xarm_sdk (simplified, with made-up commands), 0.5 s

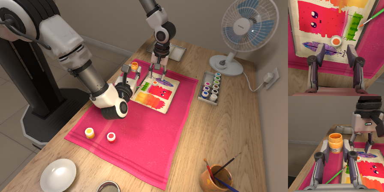R 603 30 899, -17 98 0, 98 17 0, 27. L 675 140 815, 0 0 -100, -99 -17 0, 49. Camera 819 -437 1301, -22 64 -74, 91 41 9
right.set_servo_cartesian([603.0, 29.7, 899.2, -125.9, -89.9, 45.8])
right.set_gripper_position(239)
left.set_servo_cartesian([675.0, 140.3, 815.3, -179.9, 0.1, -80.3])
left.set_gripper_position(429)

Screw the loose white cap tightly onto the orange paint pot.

right.set_servo_cartesian([602.9, 28.2, 899.2, -183.5, -89.9, 103.5])
right.set_gripper_position(156)
left.set_servo_cartesian([673.7, 140.5, 813.2, -179.7, 0.0, -80.6])
